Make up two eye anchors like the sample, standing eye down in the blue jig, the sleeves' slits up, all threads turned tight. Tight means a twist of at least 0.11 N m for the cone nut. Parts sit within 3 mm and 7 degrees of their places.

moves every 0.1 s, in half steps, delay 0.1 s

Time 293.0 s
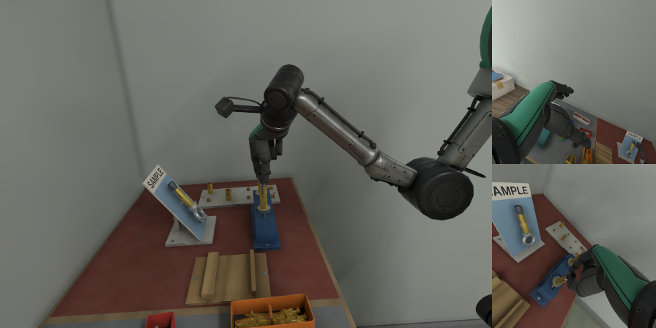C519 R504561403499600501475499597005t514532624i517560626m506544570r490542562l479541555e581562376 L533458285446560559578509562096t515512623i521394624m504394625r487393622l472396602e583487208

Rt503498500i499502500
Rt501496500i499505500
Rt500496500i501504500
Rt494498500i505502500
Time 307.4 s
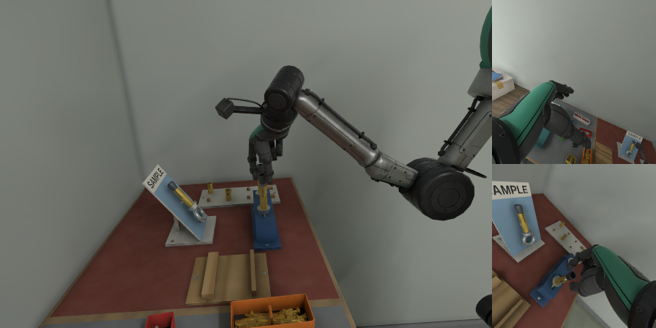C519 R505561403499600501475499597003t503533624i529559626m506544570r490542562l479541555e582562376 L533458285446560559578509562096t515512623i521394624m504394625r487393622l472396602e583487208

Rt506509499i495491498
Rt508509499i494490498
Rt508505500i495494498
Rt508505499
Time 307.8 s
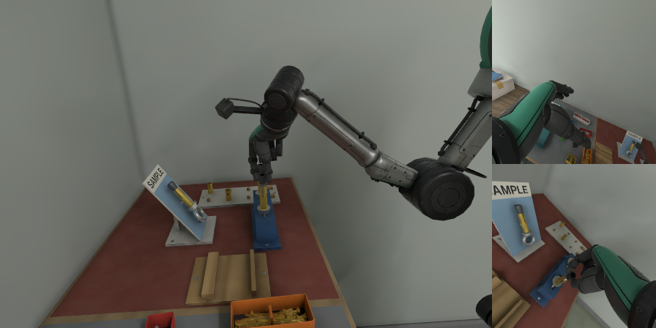C519 R504561403499600501475499597000t505537624i526555626m506544570r490542562l479541555e582562376 L533458285446560559578509562096t515512623i521394624m504394625r487393622l472396602e583487208

Rt509505499i496494497
Rt509506498i496494497
Rt510507498i496493497
Rt510508497i495493497
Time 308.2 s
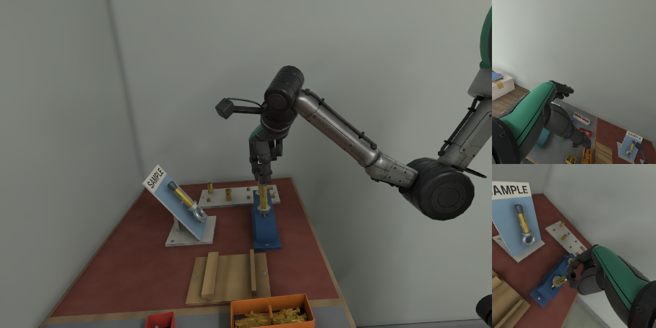C519 R505561403499600501475499597002t508534624i522558626m506544570r490542562l479541555e582562376 L533458285446560559578509562096t515512623i521394624m504394625r487393622l472396602e583487208

Rt510509497
Ri497491497
Rt508510497
Rt503499500i498501500
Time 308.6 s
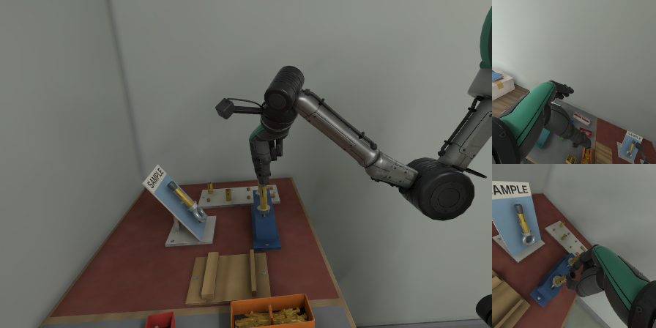C519 R505561403499600501475499597004t515533625i517560626m506544570r490542562l479541555e582562376 L533458285446560559578509562096t515512623i521394624m504394625r487393622l472396602e583487208

Rt502496499i499504499
Rt500496499i500504499
Rt495498500i504503500
Rt489501500i509499500
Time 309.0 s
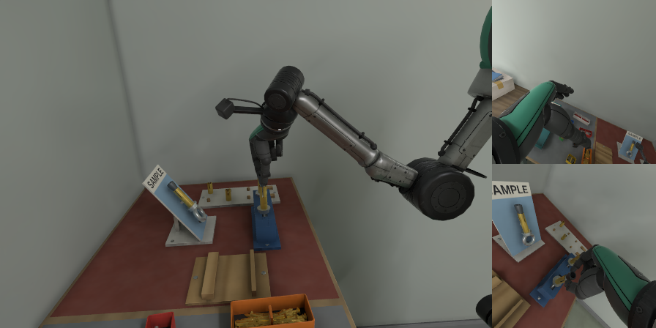C519 R505561403499600501475499597010t515529624i517564625m506544570r490542562l479541555e582562376 L533458285446560559578509562096t515512623i521394624m504394625r487393622l472396602e583487208

Rt487505500i512495500
Rt491507500i509493500
Rt498507500i503493500
Rt504509499i497492498
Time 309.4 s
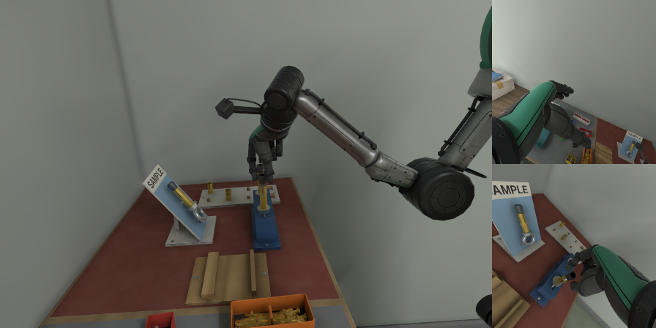C519 R505561403499600501475499597001t503535624i529557626m506544570r490542562l479541555e582562376 L533458285446560559578509562096t515512623i521394624m504394625r487393622l472396602e583487208

Rt508510499i494490497
Rt508506500i495493498
Rt508505499i496494498
Rt508505499
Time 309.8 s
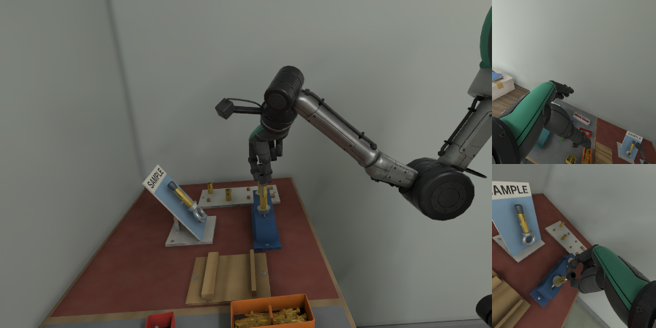C519 R504561403499600501475499597000t506537625i525556626m506544570r490542562l479541555e582562375 L533458285446560559578509562096t515512623i521394624m504394625r487393622l472396602e583487208

Rt509506498i496494497
Rt509506498i495493497
Rt510507498i495493497
Rt510508497i495492497
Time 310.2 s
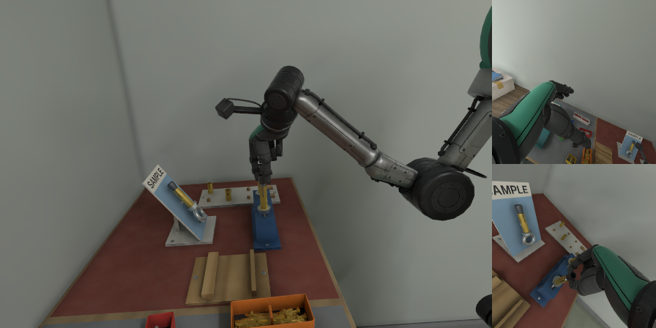C519 R504561403499600501475499597003t509533625i521558626m506544570r490542562l479541555e582562376 L533458285446560559578509562096t515512623i521394624m504394625r487393622l472396602e583487208

Rt510510497i496492497
hold
Rt504500500i498501500
Rt502497500i499504500
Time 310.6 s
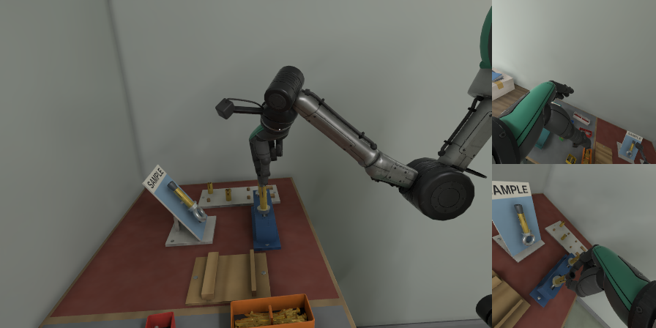C519 R505561403499600501475499597005t516532625i516560626m506544570r490542562l479541555e582562376 L533458285446560559578509562096t515512623i521394624m504394625r487393622l472396602e583487208

R500500500t501496499i499505499
Rt498497499i503503499
Rt492500500i508501500
Rt487504500i511497501
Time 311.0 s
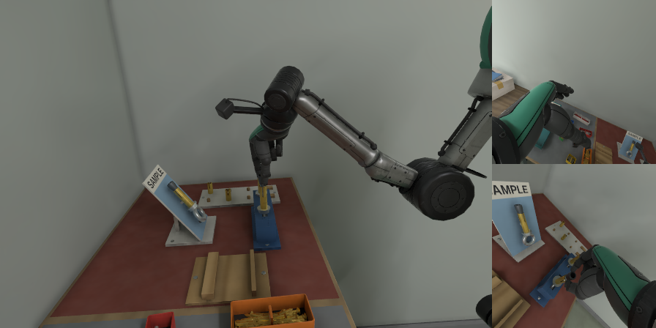C519 R505561403499600501475499597011t514528624i519564625m506544570r490542562l479541555e582562376 L533458285446560559578509562096t515512623i521394624m504394625r487393622l472396602e583487208

Rt488506500i511494500
Rt494507500i506493500
Rt502508500i499492499
Rt507510499i494490498
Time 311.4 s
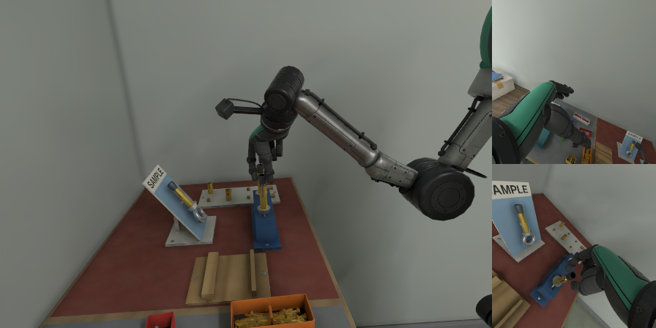C519 R505561403499600501475499597000t503536624i529557626m506544570r490542562l479541555e582562376 L533458285446560559578509562096t515512623i521394624m504394625r487393622l472396602e583487208

Rt508509498i494490497
Rt508505499i496493498
Rt508505499i496494497
Rt509505499
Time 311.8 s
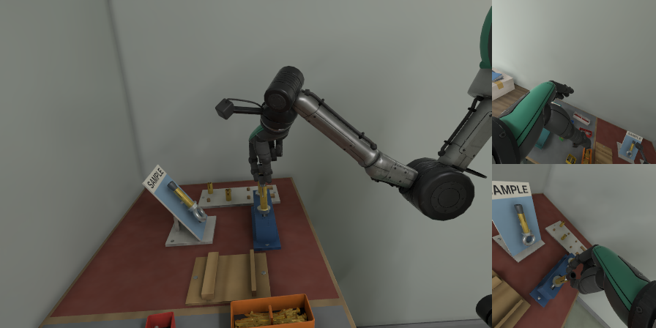C519 R505561403499600501475499597000t506536624i525556626m506544570r490542562l479541555e582562375 L533458285446560559578509562096t515512623i521394624m504394625r487393622l472396602e583487208

Rt509506498i495494497
Rt510507498i495493497
Rt510508497i495493497
Rt510509497
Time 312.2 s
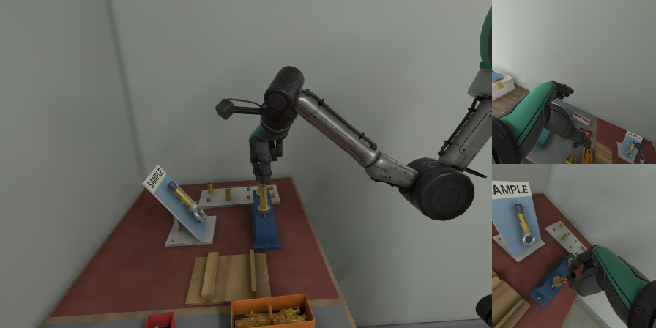C519 R505561403499600501475499597004t511533625i519559626m506544570r490542562l479541555e582562376 L533458285446560559578509562096t515512623i521394624m504394625r487393622l472396602e583487208

Ri498491497
hold
Rt502498500i498502500
Rt501495500i498505500
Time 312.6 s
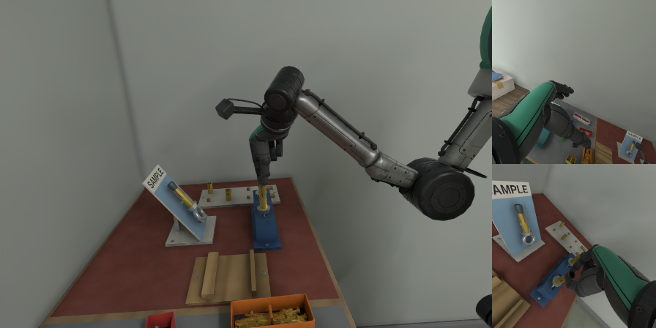C519 R505561403499600501475499597005t516532625i516560626m506544570r490542562l479541555e582562376 L533458285446560559578509562096t515512623i521394624m504394625r487393622l472396602e583487208

Rt499496500i500505500
R500500500t494498500i505502500
Rt489502500i511498500
Rt487506500i512495500
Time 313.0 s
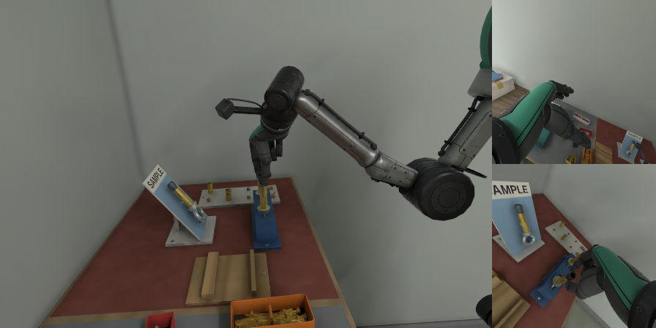C519 R505561403499600501475499597010t511529625i521564626m506544570r490542562l479541555e582562376 L533458285446560559578509562096t515512623i521394624m504394625r487393622l472396602e583487208

Rt491507499i508494499
Rt499508499i502493499
Rt506509499i497491498
Rt508510499i494490498
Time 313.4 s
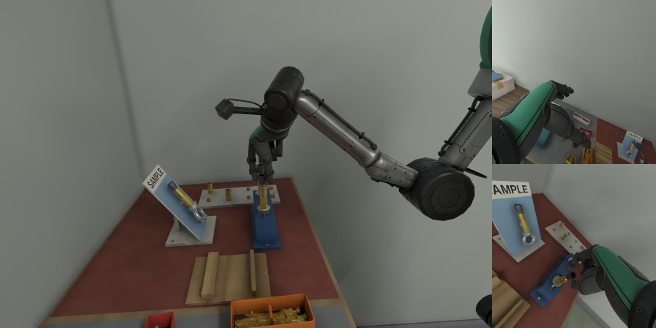C519 R505561403499600501475499597000t504537624i528555625m506544570r490542562l479541555e582562376 L533458285446560559578509562096t515512623i521394624m504394625r487393622l472396602e583487208

Rt508506499i495493498
Rt508505499i496494498
Rt509505499i496494497
Rt509506498i496494497
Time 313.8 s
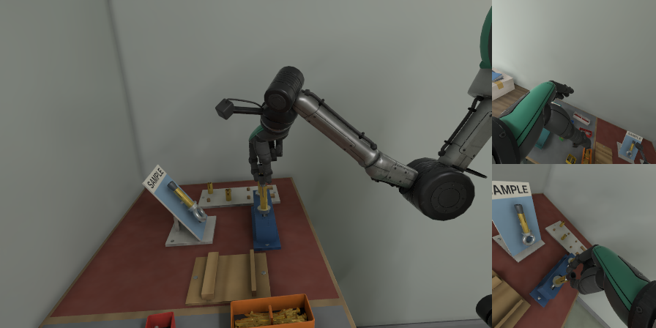C519 R505561403499600501475499597000t506536624i525556626m506544570r490542562l479541555e582562375 L533458285446560559578509562096t515512623i521394624m504394625r487393622l472396602e583487208

Rt510507498i495493497
Rt510507497i495493497
Rt510508497i496492497
Rt509510497i497491497
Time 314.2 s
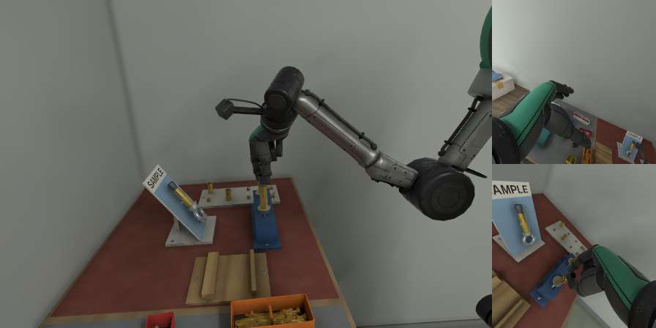C519 R505561403499600501475499597004t512532624i519559626m506544570r490542562l479541555e582562376 L533458285446560559578509562096t515512623i521394624m504394625r487393622l472396602e583487208

Rt508511497
Rt503500500i498501500
Rt502496500i499504500
Rt500496500i499505500
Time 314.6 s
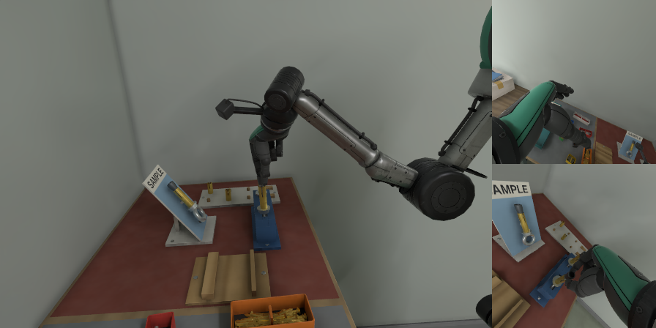C519 R505561403499600501475499597007t516531625i516561626m506544570r490542562l479541555e582562376 L533458285446560559578509562096t515512623i521394624m504394625r487393622l472396602e583487208

Rt496497500i503503500
Rt491501500i509500500
Rt487504500i512496500
Rt489507500i511494500
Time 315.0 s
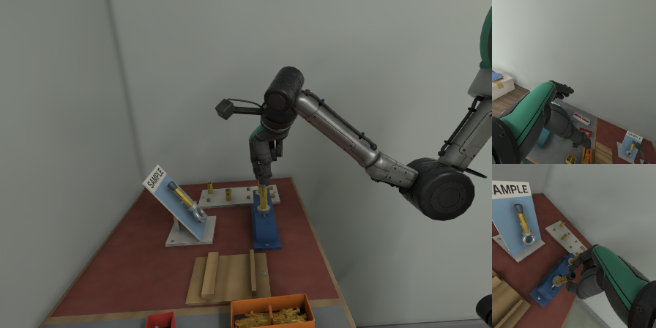C519 R505561403499600501475499597009t508530625i524563626m506544570r490542562l479541555e582562376 L533458285446560559578509562096t515512623i521394624m504394625r487393622l472396602e583487208

Rt495507499i504493499
Rt503509499i498491498
Rt508510498i494490497
Rt509506499i495493498
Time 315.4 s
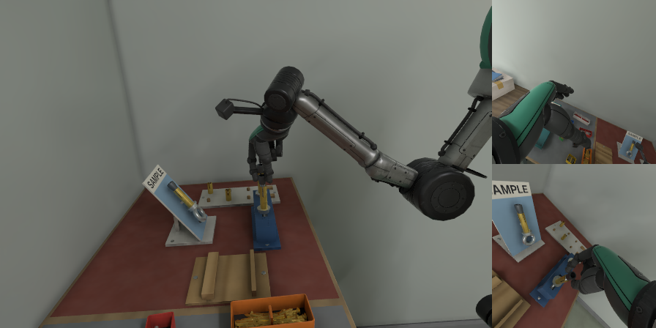C519 R505561403499600501475499597000t505538624i527555625m506544570r490542562l479541555e582562375 L533458285446560559578509562096t515512623i521394624m504394625r487393622l472396602e583487208

hold
Rt508505499i496494497
Rt509506499i496494497
Rt510506498i495494497
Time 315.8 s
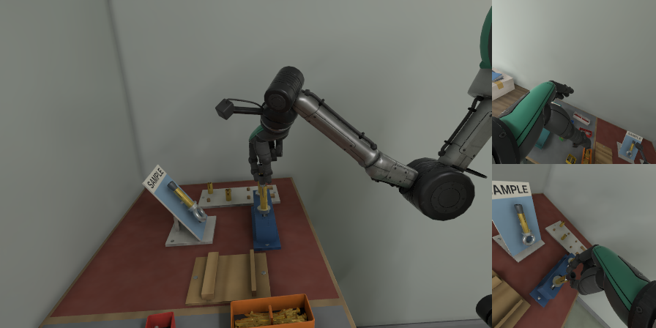C519 R505561403499600501475499597000t506536624i524557625m506544570r490542562l479541555e582562376 L533458285446560559578509562096t515512623i521394624m504394625r487393622l472396602e583487208

Rt510507498i495493497
Rt510508497i495492497
Rt510509497i496491497
hold
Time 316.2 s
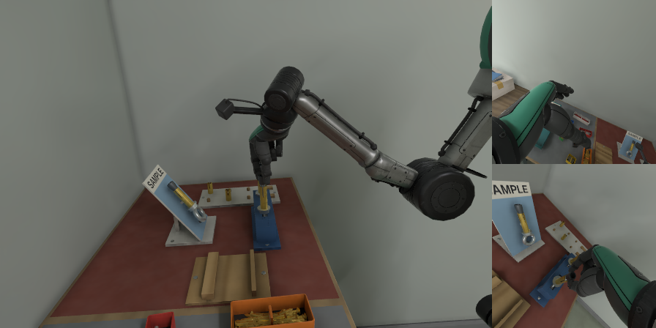C519 R505561403499600501475499597004t513533624i518559626m506544570r490542562l479541555e582562376 L533458285446560559578509562096t515512623i521394624m504394625r487393622l472396602e583487208

Rt504500500i498501500
Rt502497500i499503500
Rt501496500i499505500
R500500500t498497500i501504500
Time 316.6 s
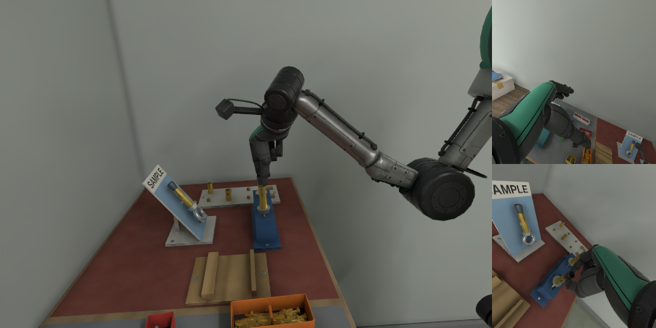C519 R505561403499600501475499597008t517530624i516562626m506544570r490542562l479541555e582562376 L533458285446560559578509562096t515512623i521394624m504394625r487393622l472396602e583487208

Rt493499500i507501500
Rt488503500i511497500
Rt488506500i512494500
Rt493507499i507494499
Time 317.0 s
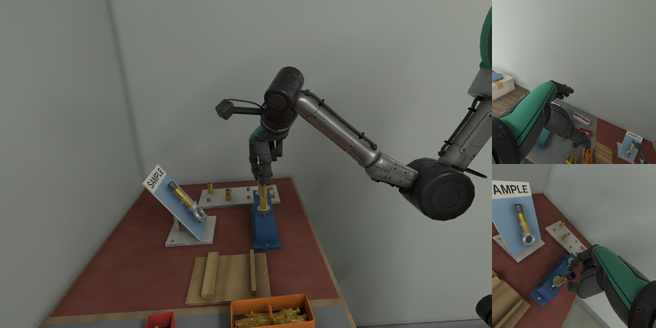C519 R505562403499600501475499597007t505531625i527561626m506544570r490542562l479541555e582562376 L533458285446560559578509562096t515512623i521394624m504394625r487393622l472396602e583487208

Rt500508499i500492499
Rt506509499i495490498
Rt508509499i494490498
Rt508506500i495494498
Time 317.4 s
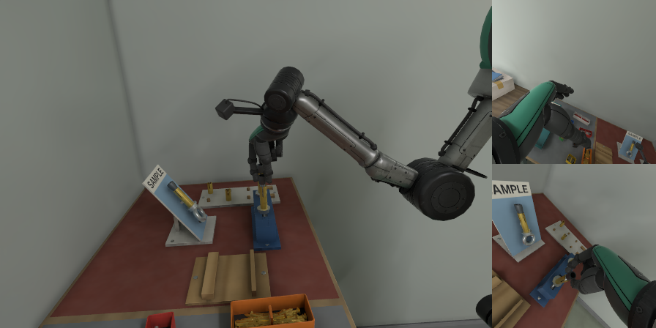C519 R505561403499600501475499597000t505537624i527555626m506544570r490542562l479541555e582562376 L533458285446560559578509562096t515512623i521394624m504394625r487393622l472396602e583487208

Rt508505499
Rt509505499i496494497
Rt509506498i496494497
Rt510507498i496493497
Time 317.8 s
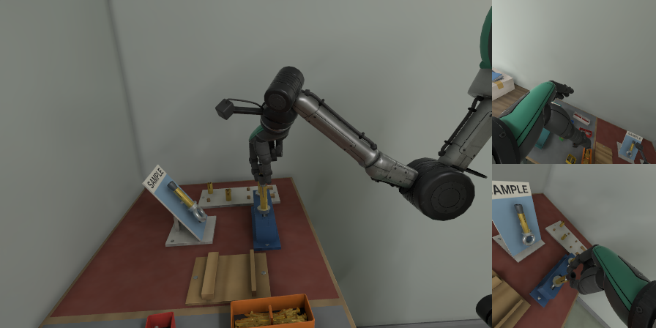C519 R505561403499600501475499597001t507535625i523557626m506544570r490542562l479541555e582562376 L533458285446560559578509562096t515512623i521394624m504394625r487393622l472396602e583487208

Rt510508497i495492497
Rt510509497
Ri496491497
Rt508511497
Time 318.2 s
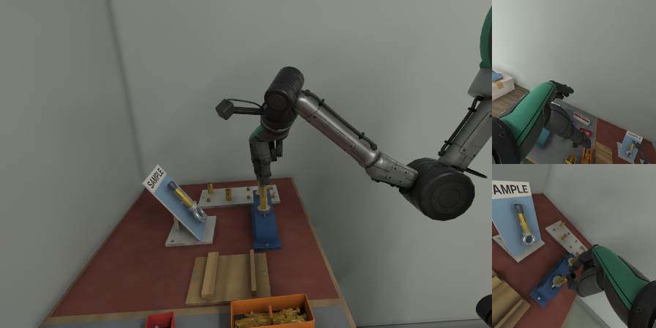C519 R505562403499600501475499597005t514532625i517560626m506544570r490542562l479541555e582562376 L533458285446560559578509562096t515512623i521394624m504394625r487393622l472396602e583487208

Rt503499499i498502499
Rt501496499i499505499
R500500500i500505500
Rt495498500i504503500
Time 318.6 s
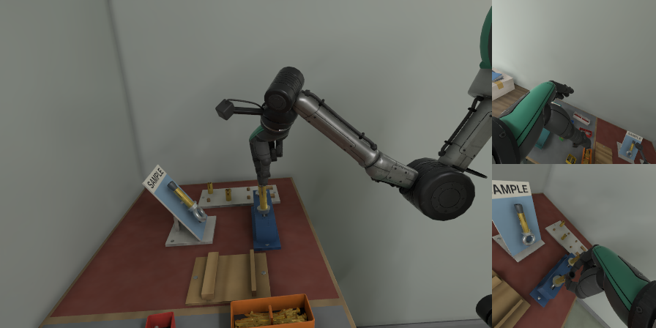C519 R505562403499600501475499597009t516529624i515563625m506544570r490542562l479541555e582562376 L533458285446560559578509562096t515512623i521394624m504394625r487393622l472396602e583487208

Rt490501500i510499500
Rt487505500i513495500
Rt490507500i509493500
Rt497507500i503493499
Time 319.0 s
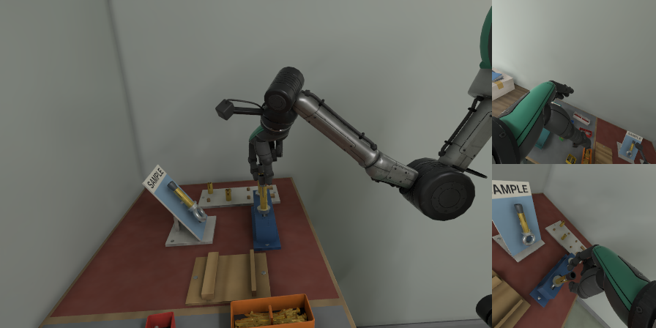C519 R505562403499600501475499597004t503533624i529560626m506544570r490542562l479541555e582562375 L533458285446560559578509562096t515512623i521394624m504394625r487393622l472396602e583487208

Rt504509499i496491498
Rt508510499i494490498
Rt509506500i496493499
Ri496494498
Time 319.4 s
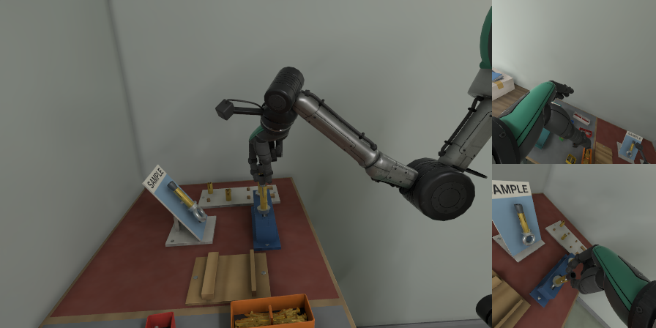C519 R504562403499600501475499597000t505537624i526556626m506544570r490542562l479541555e582562375 L533458285446560559578509562096t515512623i521394624m504394625r487393622l472396602e583487208

Rt508505499
Rt509506498i496494497
Rt510506498i496493497
Rt510507497i495493496
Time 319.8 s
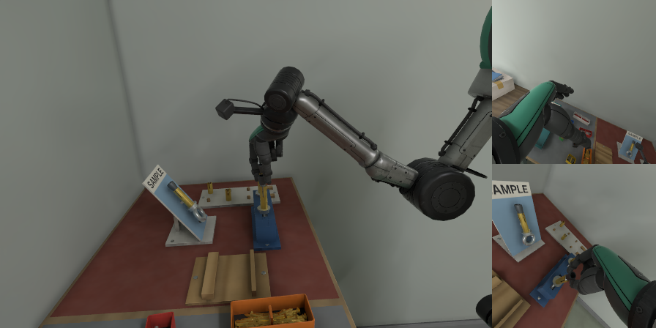C519 R505562403499600501475499597001t508535624i523558626m506544570r490542562l479541555e582562376 L533458285446560559578509562096t515512623i521394624m504394625r487393622l472396602e583487208

Rt510508497i495492497
Rt510509497i496492497
hold
Rt504500500i498501500
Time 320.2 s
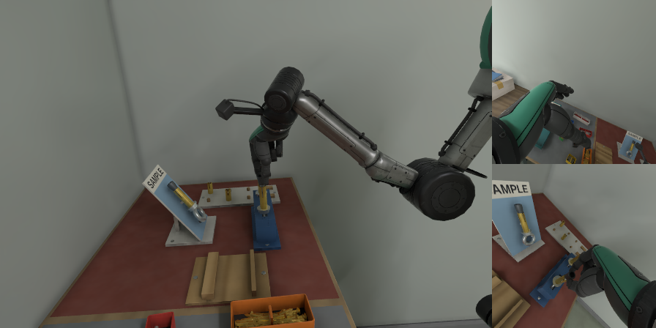C519 R505562403499600501475499597004t516533624i517560626m506544570r490542562l479541555e582562376 L533458285446560559578509562096t515512623i521394624m504394625r487393622l472396602e583487208

Rt501497500i498504500
Rt501496500i499505500
R500500500t497497500i502503500
Rt492499500i508500500
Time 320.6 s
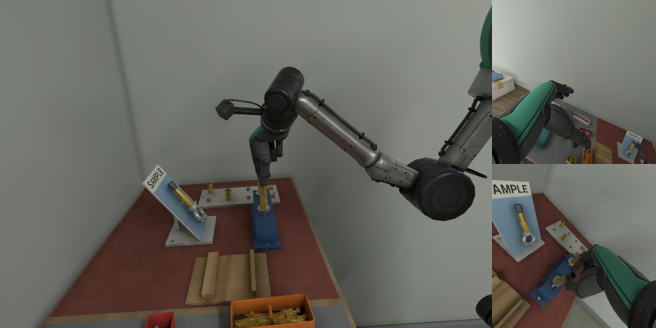C519 R505562403499600501475499597010t516529624i516564626m506544570r490542562l479541555e582562375 L533458285446560559578509562096t515512623i521394624m504394625r487393622l472396602e583487208

Rt487503500i511496500
Rt488506500i511494500
Rt494507499i505494499
Rt502509499i499492498
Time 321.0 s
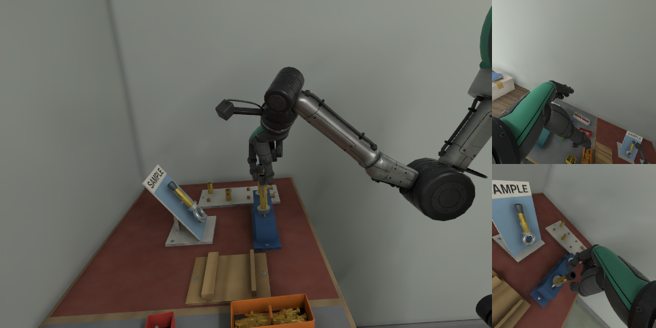C519 R505562403499600501475499597003t502534624i529559626m506544570r490542562l479541555e582562375 L533458285446560559578509562096t515512623i521394624m504394625r487393622l472396602e583487208

Rt507510499i495490498
Rt508509499i495490498
Rt508505499i496493498
Rt508505499i496494497
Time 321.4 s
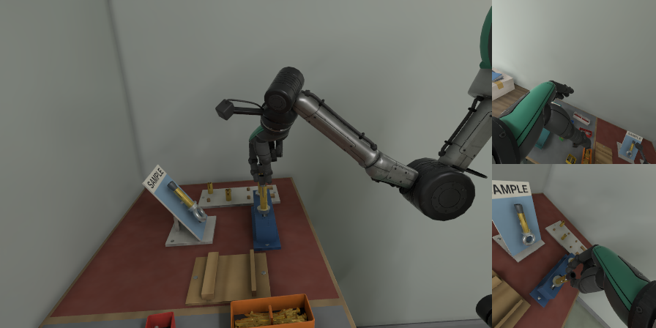C519 R505562403499600501475499597000t505537624i526555626m506544570r490542562l479541555e582562375 L533458285446560559578509562096t515512623i521394624m504394625r487393622l472396602e583487208

Rt509505499i495494497
Rt509506498i495494497
Rt510507498i495493497
Rt510508497i495492497
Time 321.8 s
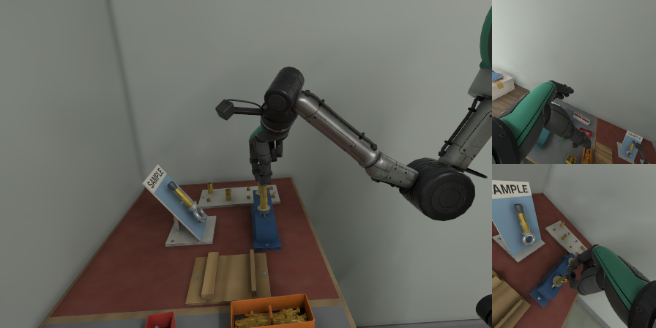C519 R505562403499600501475499597002t508534624i521558626m506544570r490542562l479541555e582562375 L533458285446560559578509562096t515512623i521394624m504394625r487393622l472396602e583487208

Rt510509497
Rt509510497i498491497
hold
Rt502498500i498503500
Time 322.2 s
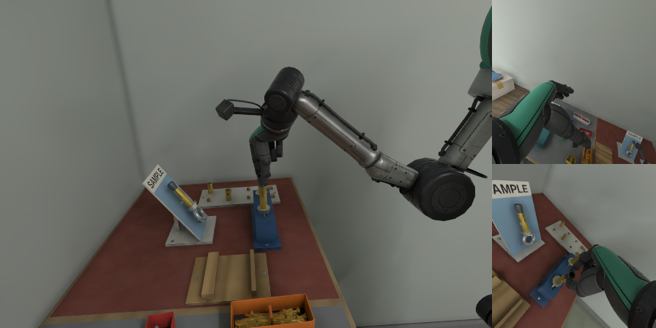C519 R505562403499600501475499597004t516532625i517559626m506544570r490542562l479541555e582562376 L533458285446560559578509562096t515512623i521394624m504394625r487393622l472396602e583487208

Rt501496499i498505499
Rt499496499i500505499
Rt494498500i505503500
Rt489502500i511499500
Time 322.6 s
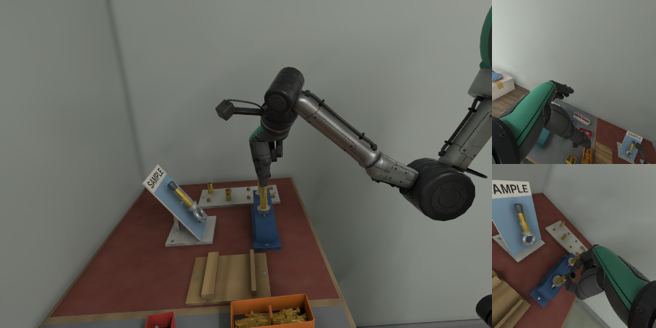C519 R505562403499600501475499597011t515528624i517564625m506544570r490542562l479541555e582562375 L533458285446560559578509562096t515512623i521394624m504394625r487393622l472396602e583487208

Rt487506500i512495500
R500500500t491507500i508493500
Rt499508500i502492500
Rt506509499i496490498
